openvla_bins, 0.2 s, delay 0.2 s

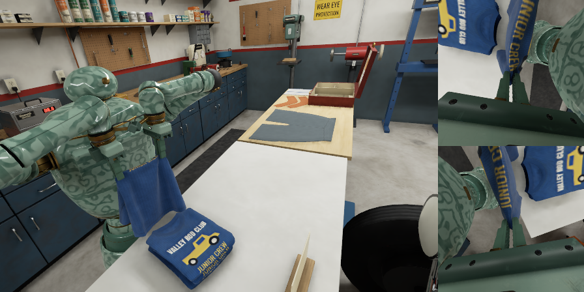R -313 90 690, 11 87 49, 75 25 -62, 8. L -208 29 795, 4 91 41, -74 -24 62, 8. Base. Camera 631, -8 -89 -45

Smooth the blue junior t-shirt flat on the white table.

128 128 128 128 128 128 19 128 128 128 128 128 128 18 140 128 128
